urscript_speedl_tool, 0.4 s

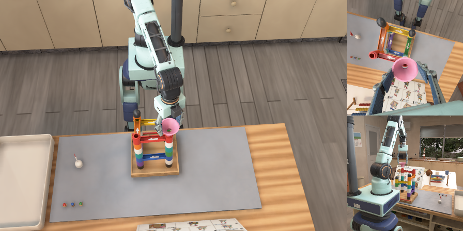R 1 1168 724, 0 100 -1, 83 1 55, 74. Base. Camera 1541, 1 83 55, 100 -1 0

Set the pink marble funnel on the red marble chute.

speedl(in_tool([0.000, 0.001, 0.043, 0.02, 0.00, 0.00]), a=5)
rq_move(136)
set_base([0.000, 0.000, 0.000])
